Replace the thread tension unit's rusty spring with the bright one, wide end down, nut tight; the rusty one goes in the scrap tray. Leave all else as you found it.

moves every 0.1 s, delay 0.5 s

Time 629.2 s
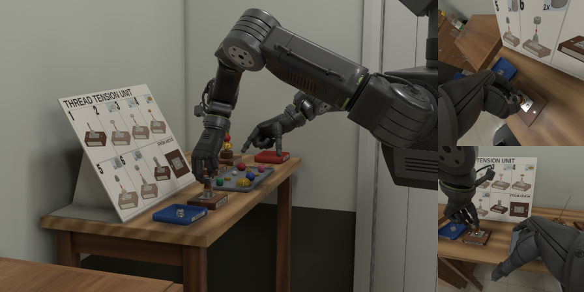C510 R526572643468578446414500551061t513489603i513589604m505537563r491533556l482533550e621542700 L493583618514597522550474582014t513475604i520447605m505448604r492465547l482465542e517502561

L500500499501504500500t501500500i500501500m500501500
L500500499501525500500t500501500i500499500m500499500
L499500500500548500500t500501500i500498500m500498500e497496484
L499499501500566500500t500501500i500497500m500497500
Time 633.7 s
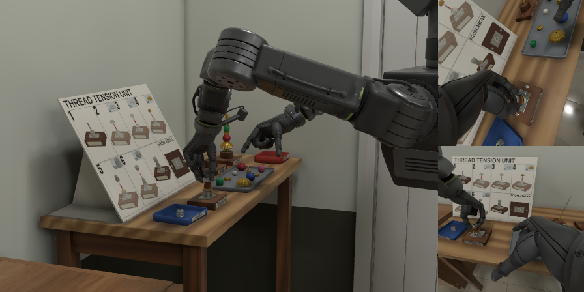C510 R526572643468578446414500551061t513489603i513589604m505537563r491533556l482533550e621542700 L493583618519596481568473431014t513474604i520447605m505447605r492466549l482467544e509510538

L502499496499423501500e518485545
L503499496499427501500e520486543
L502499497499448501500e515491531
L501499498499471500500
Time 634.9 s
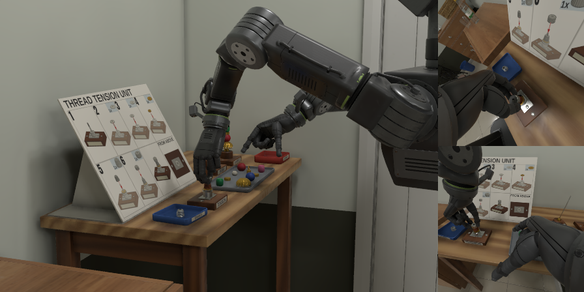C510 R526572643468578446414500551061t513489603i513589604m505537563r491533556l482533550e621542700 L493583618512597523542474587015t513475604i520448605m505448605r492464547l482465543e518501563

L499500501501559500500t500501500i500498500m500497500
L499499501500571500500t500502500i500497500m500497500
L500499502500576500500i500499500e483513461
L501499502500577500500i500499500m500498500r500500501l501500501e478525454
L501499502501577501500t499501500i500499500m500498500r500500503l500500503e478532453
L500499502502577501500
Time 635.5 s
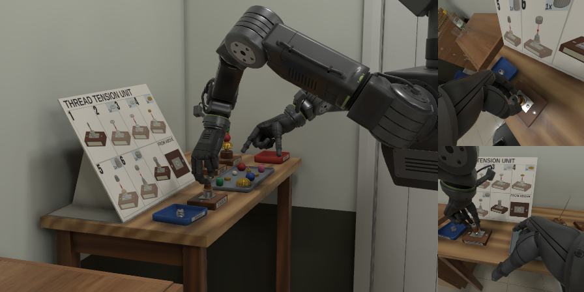C510 R526572643468578446414500551061t513489603i513589604m505537563r491533556l482533550e621542700 L493583618517596520561474575019t514478605i520446605m505446605r492465547l481466543e518500562

L501499501502577501500
L502499501501577500500r500500502l500500502
L502499501501577500500e492525481
L502499501501577500500i500499500
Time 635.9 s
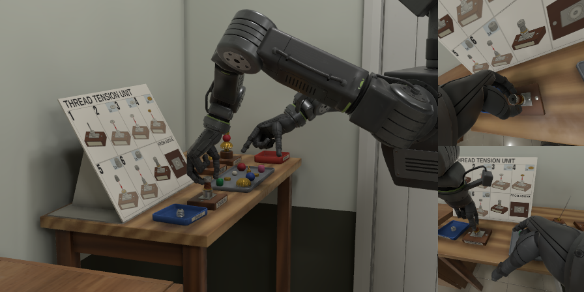C510 R526572643468578446414500551061t513489603i513589604m505537563r491533556l482533550e621543700 L493583618527596500596473503023t514479604i520444605m505443605r492465548l482466543e514503551

L502499500501577500500r500500502l501500501
L502499499501577500500l500500501
L503500499501577499500l500500501e495524516
L503500499501577499500r500500502l500500501
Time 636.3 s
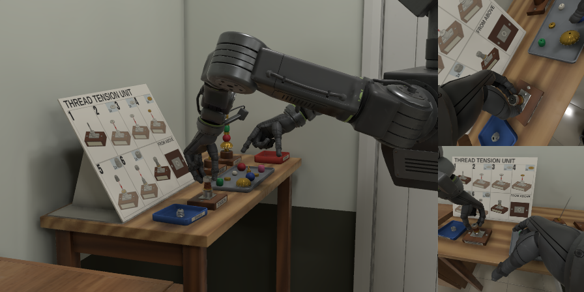C510 R526572643468578446414500551061t513489603i513589604m505537563r491533556l482533550e621543700 L493583618517596479563473427024t513480604i520443605m505442605r492465551l481466546e508512538

L504500498501577499500r500501502l501501502e500506531
L504500498501577499500e504492538
L503499498501564499500e507482536
L502498499500541499500
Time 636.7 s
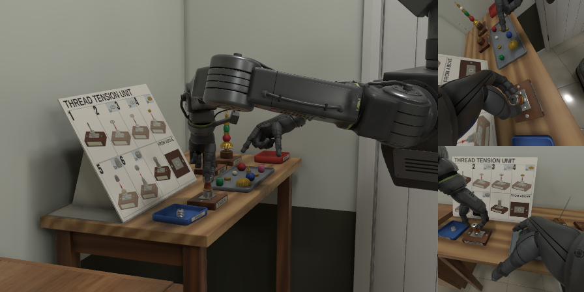C510 R526572643468578446414500551061t513489603i513589604m505537563r491533556l482533550e621543700 L493583618495596473484473405025t513480604i520442605m505442605r492465553l482466548e506521536

L501498499500519500500
hold
hold
hold
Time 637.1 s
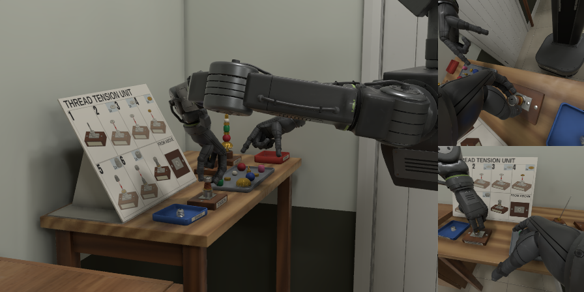C510 R526572643468578446414500551061t513489603i513589604m505537563r491533556l482533550e621543700 L493583618478597487417474451025t513480604i520442605m505442605r492466555l482467550e506524544

Lt500497500i500501501m500502500
Lt500495500i500503501m500505500e501497504
L500499499i500504500
L500499499500496500500t500498500i500506500m500504500
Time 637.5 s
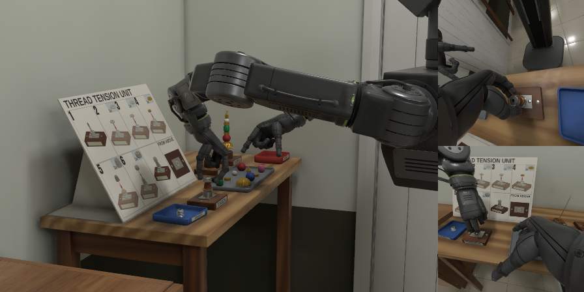C510 R526572643468578446414500551061t513489603i513589604m505537563r491533556l482533550e621543700 L493583618476597493407475474025t513480604i520442605m505442605r492466555l482467550e507520550

L500499500500476500500t500495499i499502499m500501499
L500500501500452501500t501489497i499504499m500504498r500500498l500500498e500490483
L499500501500434500500t501487496i499504498m500505497
L499499501501426500500t501486495i499506498r500500498l501500498
L499499501501424500500t501485495i499507498m500506497r500500498l501500498e503485476
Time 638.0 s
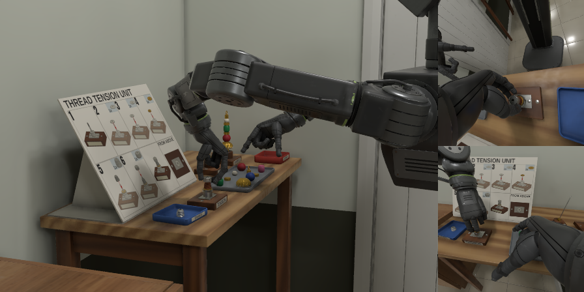C510 R526572643468578446414500551061t513489603i513589604m505537563r491533556l482533550e621543700 L493583618475597493407474474019t513477605i520444606m505446605r492466555l482467550e508519550

L498499500501423500500t501484494i499508497m500508497r500500498e503488478
L498499500501423500500r500500498l500500498e502493483
L498499499501423500500r500500498l500500498e502494490
L498498499501423500500i498508498r499500498e501497498
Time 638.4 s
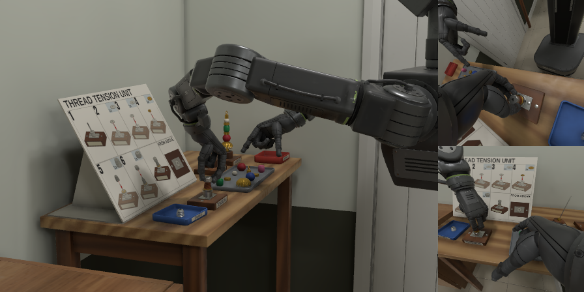C510 R526572643468578446414500551061t513489603i513589604m505537563r491533556l482533550e621542700 L493583618480596482426473438016t513475604i520446605m505446605r492466554l482467548e508516546

L498498499501423501500
L498498498501422501500r500500498l500499498e502495514
L499499497501422501500
L499499497501422501500e505492529
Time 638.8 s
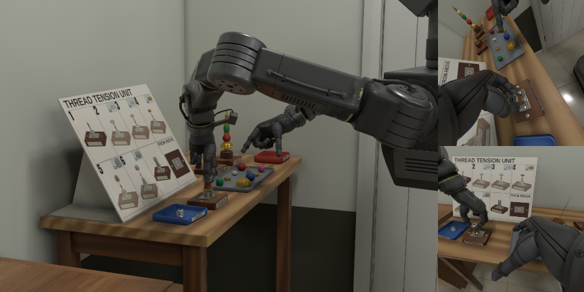C510 R526572643468578446414500551061t513489603i513589604m505537563r491533556l482533550e621543700 L493583618500596473501473404014t513473604i520446605m505446604r492466551l483467546e508512539

L499499496500423501500t501485495r500499499l500499499
L500499496499423501500e512485541
L501499496499423501500e517482545
L502499496499423501500e519483545
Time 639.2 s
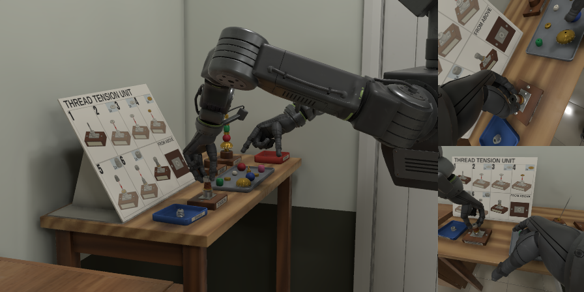C510 R526572643468578446414500551061t513489603i513589604m505537563r491533556l482533550e621543700 L493583618521596483575473439015t513474604i520446605m505446604r492466549l482467545e509510539

L503498496499427501500i499507498m500506498r499499499l500499500e519487542
L502498497499447501500e514493530
hold
L501499498500489500500
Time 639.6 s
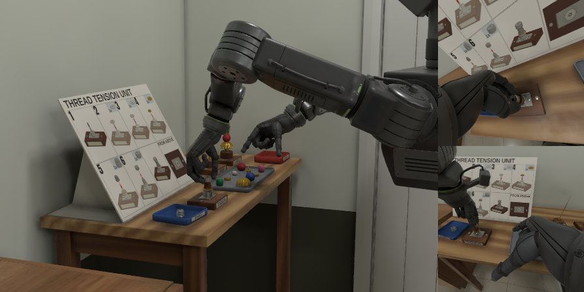C510 R526572643468578446414500551061t513489603i513589604m505537563r491533556l482533550e621542700 L493583618526596506594473520015t513474604i520447605m505447604r492465548l482466543e511507549

Lt501486496i499505498m500505498
Lt501484495i499506498m500506498
Lt501483494m500506497
Lt501491498i499503499m500503499
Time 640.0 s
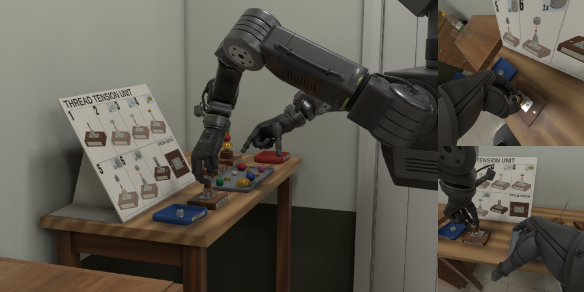C510 R526572643468578446414500551061t513489603i513589604m505537563r491533556l482533550e621543700 L493583618514597522550474582015t513475604i520447605m505447604r491464547l482465543e517501562

Lt500500499i499500500m499500500
L500499498501514500500t500501500i500499500m500499500
L499499499501537500500t500501500i500498500m500498500
L499499500501559500500t500501500i500498500m500497500e496494480
L499499501500571500500t500501500i500497500m500497500
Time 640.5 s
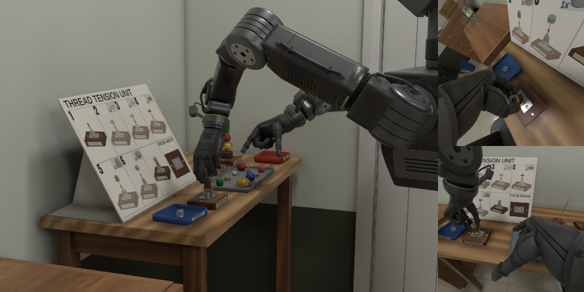C510 R526572643468578446414500551061t513489603i513589604m505537563r491533556l482533550e621543700 L493583618511597523542475587015t513475604i520447605m505447604r491464547l482465543e518501563

L500499502500576500500t500502500i500498500e485510463
L501499502500577500500e479523456
L501499502501578500500r500500502l500502502e477534452
L500499502501577501500i500499500m500499500r500501503l500501502
L501499501502577501500t499500500r501502504l501502505
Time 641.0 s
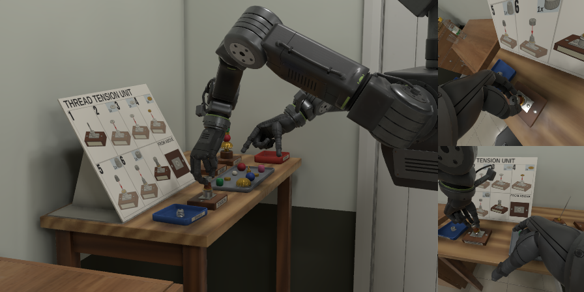C510 R526572643468578446414500551061t513489603i513589604m505537563r491533556l482533550e621543700 L492583618518596519567474569020t513478604i520445605m505445605r491464547l482465543e517500560

L502499501502577500500r501502503
L502499501501578500500r500502503l500500502
L502499501501578500500r500501502l500500501e492528490
L502499501502577500500r500500502l500500501
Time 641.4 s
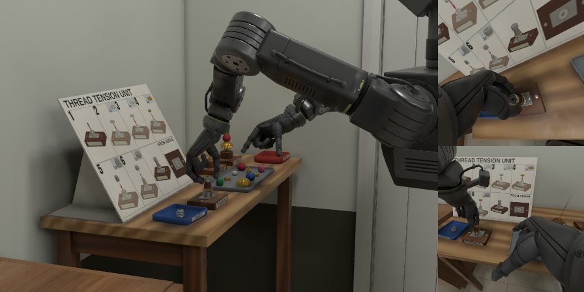C510 R526572643468578446414500551061t513489603i513589604m505537563r491533556l482533550e621543700 L493583618527596497596473493023t513479604i520443605m505443605r491464547l482465543e512505547

L502499500502577500500
L503500499502577499500r500500501l500500501e495524516
L503500498501578499500r500500501l500500501
L504500498501578499500r500500501e500507532
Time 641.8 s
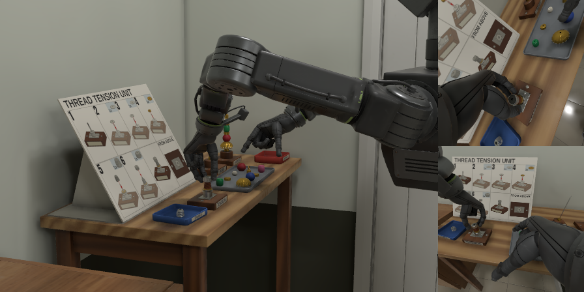C510 R526572643468578446414500551061t513489603i513589604m505537563r491533556l482533550e621543700 L493583618515596477555473421024t512479604i520442605m505442605r492467552l482467548e508514537

L504499498501578499500r500499502l500500501e505490538
L503499498501564500500e507480536
L501498499500540500500
hold
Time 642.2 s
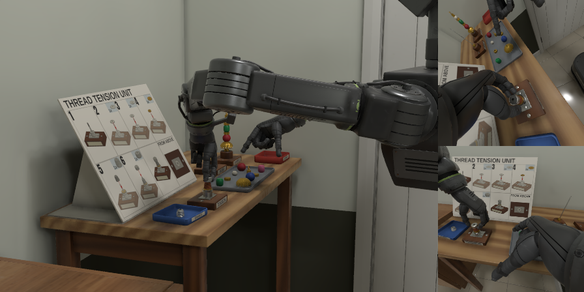C510 R526572643468578446414500551061t513489603i513589604m505537563r491533556l482533550e621543700 L493583618493596474474473407024t512479604i520442605m505442605r492467554l482467549e506523537

hold
hold
L501499499
Lt500497500i500501500m500502500
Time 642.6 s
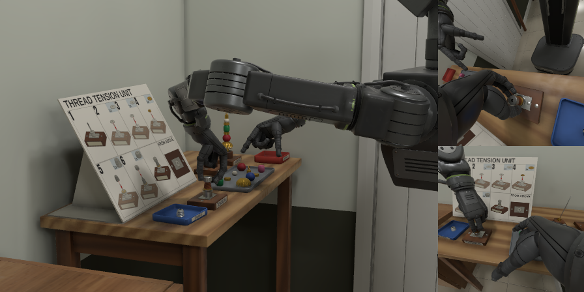C510 R526572643468578446414500551061t513489603i513589604m505537563r491533556l482533550e621543700 L493583618477597489412474459024t512479604i520442605m505442605r492466555l482467550e506522547

Lt500495500i500503500m500504500
Le501498503
Lt500501500i500503501m500504501
L501499499500496500500t500501500i500503501
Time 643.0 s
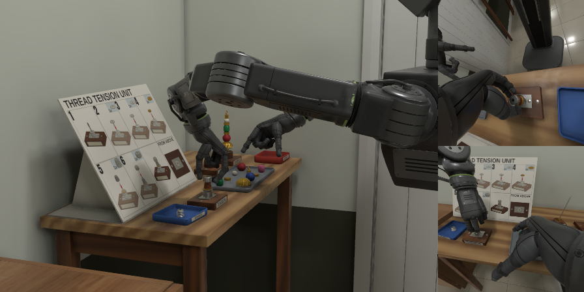C510 R526572643468578446414500551061t513489603i513589604m505537563r491533556l482533550e621543700 L493583618475597493407474474024t512479604i520442605m505442605r492466556l482467550e507520550

L501500500500476500500t500497499i499500500m500501500
L500500501500452500500t501490498i499502499m500503498r500500498l501500499e500490484
L499500501501434500500t501489498l501500498
L498499500501426500500t502489497i500503498m500504498r500500497e502483474
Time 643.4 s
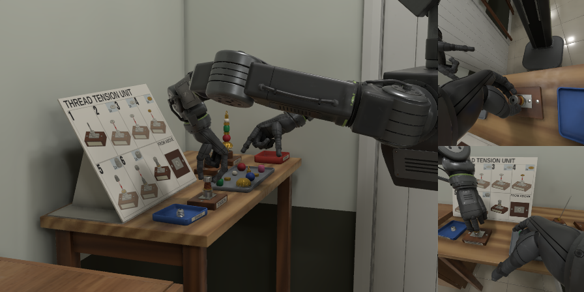C510 R526572643468578446414500551061t513489603i513589604m505537563r491533556l482533550e621543700 L493583618475597493407474474019t512477605i520445605m505445605r492466556l482467550e507520550

L498499500501424500500t502488497i500505498m500505498l500500498e502487475
L499499500501423500500t502487496i499506498m500507497r500500498l500500498e503488479
L499499500501423500500t502486496i499507498r500500498e503490485
L499499499502423500500t502484495i499508498m499508497r500500498l500500498e502493491
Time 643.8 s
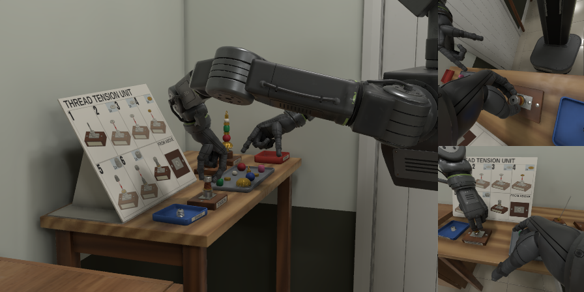C510 R526572643468578446414500551061t513489603i513589604m505537563r491533556l482533550e621543700 L493583618478596484420473446017t512476604i519446605m505446605r492466555l482467549e507518548

L499499499501423501500m499509497r500500498e502494498
L499499498501423501500t503484494r500500498l500499498
L499499498501422501500r500500498e503493516
L499499498501422502500e502497521
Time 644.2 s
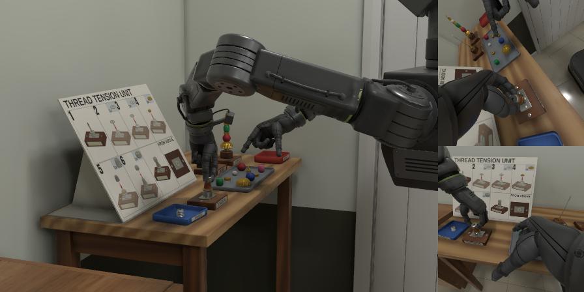C510 R526572643468578446414500551061t513489603i513589604m505537563r491533556l482533550e621543700 L493583618497596473490473404015t512474604i520446605m506446605r492466552l482467547e508513540

L499499497500422501500m500508497r499499498l500499498e504494529
L500499497499422501500
L500499497499423501500e512486541
L501499497499423501500e517482545
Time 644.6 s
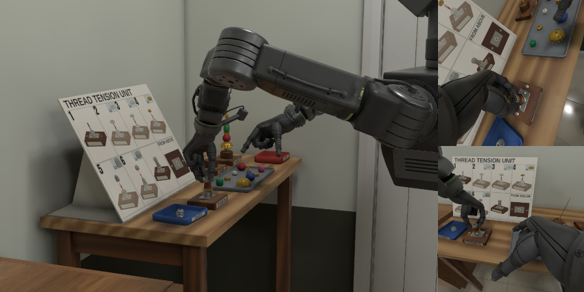C510 R526572643468578446414500551061t513489603i513589604m505537563r491533556l482533550e621543700 L493583618519596481567473431014t512473604i521446605m505447605r492466550l482466545e509510538

L501499496499423501500t502483494m500506497r500499499e519483546
L502499497499426501500e519486543
L501498497499447501500
L501498498499470501500
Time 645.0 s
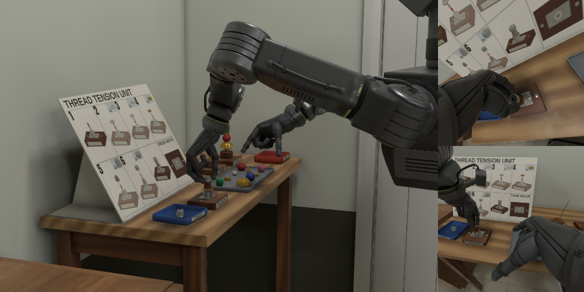C510 R526572643468578446414500551061t513489603i513589604m505537563r491533556l482533550e621542700 L493583618527596503596473509014t513474604i521446605m505448604r491465548l482465543e510508545

hold
L500499498
hold
hold
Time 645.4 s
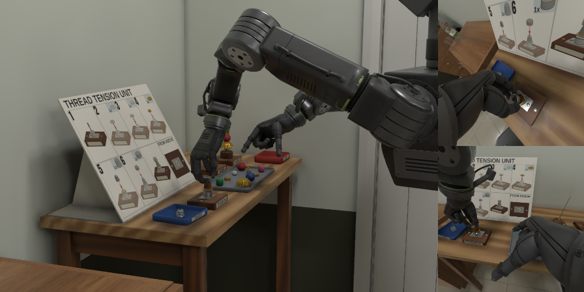C510 R526572643468578446414500551061t513489603i513589604m505537563r491533556l482533550e621542700 L493583618516596522556473578014t512474604i520447605m505448604r491465547l482465543e516502559

Lt502491498i499504499m500503499
L500499498500505500500t501500500i500501500m500501500
L499499499500525500500t500501500i500499500m500499500e500497494
L499499500500548499500t500501500i500498500m500498500
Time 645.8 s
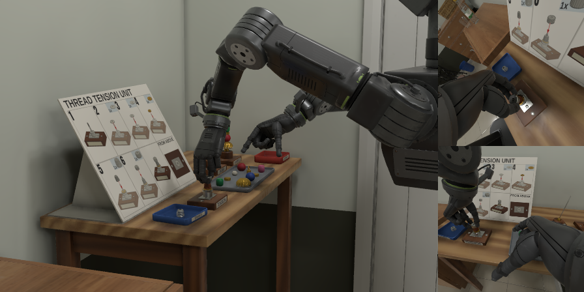C510 R526572643468578446414500551061t513489603i513589604m505537563r491533556l482533550e621542700 L493583618511597523542474587014t512474604i520447605m505447604r491465547l482465543e518501563

L498499501500566499500t500501500i500497500m500497500
L499499501500574500500t500501500
L500500501500576500500i500499500e482516458
L502499502501577500500t499501499e478528454
L501499502501577500500t500501500r500500501l500500501
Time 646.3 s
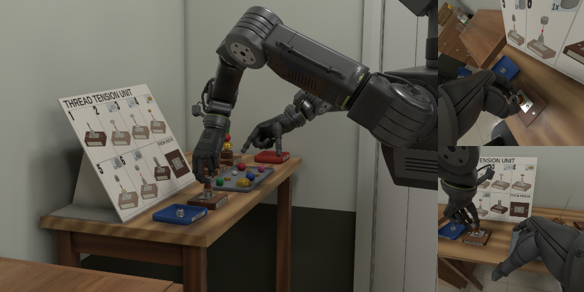C510 R526572643468578446414500551061t513489603i513589604m505537563r491533556l482533550e621542700 L493583618514597521555474580018t512476604i521446605m505446604r491465547l482465543e518501562

L501499501501577501500i500499500m500499500r500500503l500501503
L501499501501577501500
L503499501501577500500t501501500r500500503
L503499501501577500500m501499500r500500503l501501503
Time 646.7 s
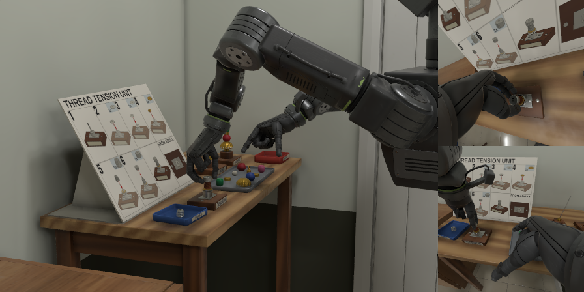C510 R526572643468578446414500551061t513489603i513589604m505537563r491533556l482533550e621542700 L493583618526596503595473514021t512478604i521443605m505444605r491465547l482465543e515501553

L502499500501577499500i499499500r500500503l500500503
L502500500501577499500e493531502
L503500499501577499500r500500502l500500501
L504500499502577499500l500500501e497519518
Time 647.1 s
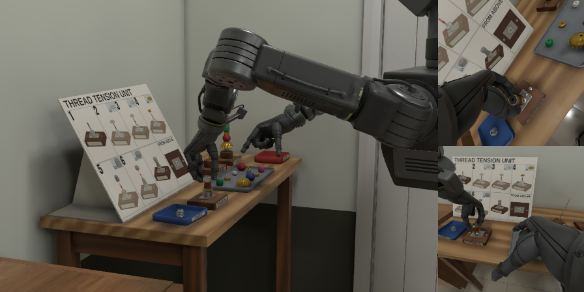C510 R526572643468578446414500551061t513489603i513589604m505537563r491533556l482533550e621542700 L493583618519596481571473435023t512479604i521443605m505443605r491465550l482466545e509510540

L504499499501577499500e499513526
L504499498501578499500r500501501e502498536
L503499498501574499500e506486539
L502499498501553499500
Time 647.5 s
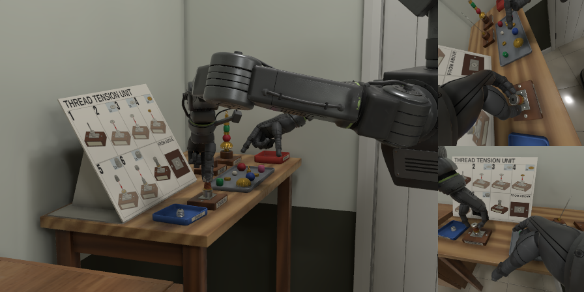C510 R526572643468578446414500551061t513489603i513589604m505537563r491533556l482533550e621542700 L493583618498596472495472404025t513479604i520442605m506442605r492465553l481466548e506520536

L501498499500529500500r500501501
hold
hold
Ll501501501
